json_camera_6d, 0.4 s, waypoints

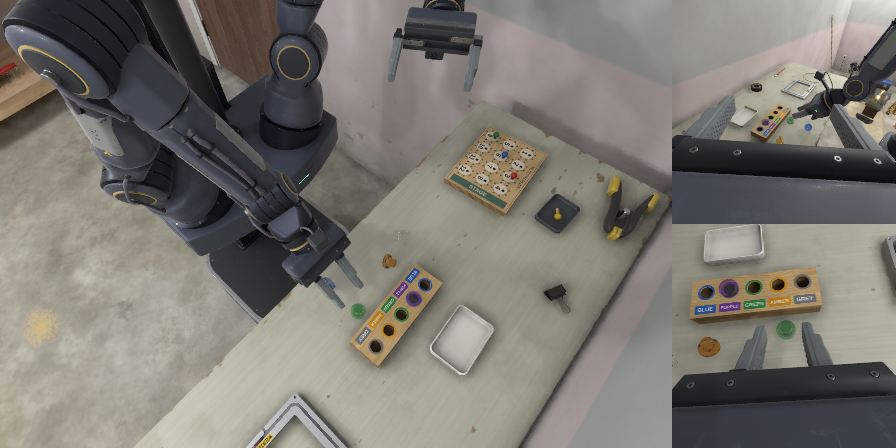R 20 123 683, 56 75 35, -68 66 -32, 40. L 150 -235 600, -24 92 -31, -97 -19 17, 110. Camera 722, -6 -49 -87
{"right": {"position": [0.020, 0.123, 0.683], "rotation": [0.474, 0.056, -0.879, -0.677, 0.661, -0.323], "gripper": 0.040}, "left": {"position": [0.150, -0.235, 0.600], "rotation": [-0.101, -0.345, -0.933, -0.966, -0.189, 0.174], "gripper": 0.110}}

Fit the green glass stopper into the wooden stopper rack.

{"right": {"position": [0.042, 0.163, 0.717], "rotation": [0.470, 0.060, -0.880, -0.683, 0.656, -0.321], "gripper": 0.040}, "left": {"position": [0.150, -0.235, 0.600], "rotation": [-0.102, -0.345, -0.933, -0.966, -0.189, 0.175], "gripper": 0.110}}
